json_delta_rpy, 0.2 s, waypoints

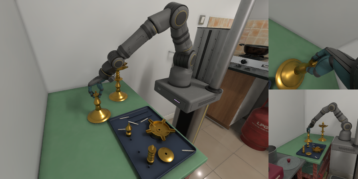R 568 -75 131, -1 0 -100, 87 -48 0, 11, tips 14 25 104, 18 51 105, 3 48 105. Base. Camera 664 483 467, -44 -76 -48, -88 48 4

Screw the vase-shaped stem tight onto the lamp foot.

{"arm": {"position": {"x": -1.8, "y": 4.4, "z": 3.3}, "rotation": {"roll": 0.4, "pitch": 0.1, "yaw": 0.0}, "grip": 0.00, "thumb": {"thumb_x": 0.1, "thumb_y": 23.7, "thumb_z": -9.8}, "index": {"index_x": -1.2, "index_y": -18.3, "index_z": -7.8}, "middle": {"middle_x": 1.3, "middle_y": -8.2, "middle_z": -4.2}}, "base": {"forward": 0.2, "left": -0.1, "turn_left": 0.0}}
